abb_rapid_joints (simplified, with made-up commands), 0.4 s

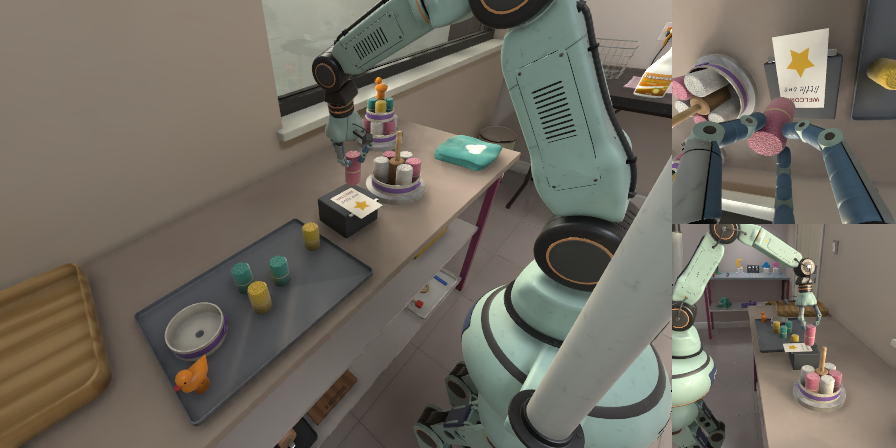R joints -3 21 94 -16 58 -40, 522 -33 199, 7 -22 -97, 64 75 -12, 30, tips 0 -31 146, 6 3 144, -27 15 146. Torso joints 311. Base. Camera 9 504 595, 56 -52 -64, -71 -71 -5
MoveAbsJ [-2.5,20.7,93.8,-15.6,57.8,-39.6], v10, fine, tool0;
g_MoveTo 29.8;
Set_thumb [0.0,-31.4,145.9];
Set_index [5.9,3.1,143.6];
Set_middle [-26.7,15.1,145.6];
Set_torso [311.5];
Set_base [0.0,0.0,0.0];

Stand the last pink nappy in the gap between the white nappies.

MoveAbsJ [8.4,22.1,91.3,-15.4,58.4,-39.3], v300, fine, tool0;
g_MoveTo 15.0;
Set_thumb [0.0,-23.4,143.0];
Set_index [-0.4,-1.4,139.6];
Set_middle [-17.6,8.8,141.9];
